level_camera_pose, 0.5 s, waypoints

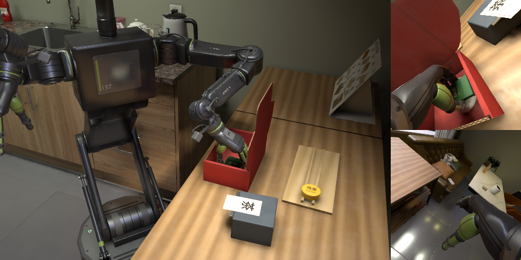R -433 452 717, 10 99 -3, -22 0 -98, 96, tips 15 -12 123, 21 106 124, 4 106 125, -13 107 122, -28 104 102. L 128 713 966, 7 99 11, -94 2 34, 52, tips 15 -13 124, 20 -79 125, 4 -81 125, -12 -78 122, -27 -76 109. Base. Camera 755, 0 51 86, 100 -1 0
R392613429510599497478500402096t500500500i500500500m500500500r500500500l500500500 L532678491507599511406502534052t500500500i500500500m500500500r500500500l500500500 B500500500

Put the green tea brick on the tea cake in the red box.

L532678491507599511406502534059t500505500i500495500m500496500r500495500l500495500
